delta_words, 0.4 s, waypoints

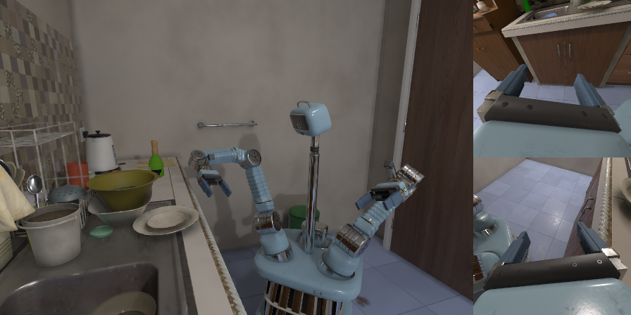R -75 359 1005, 51 49 -71, -71 -24 -67, 94. L 445 327 789, -82 29 -49, -39 35 85, 94. Camera 1221, 0 20 98, 100 1 0

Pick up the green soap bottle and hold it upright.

R up 72 L up 72
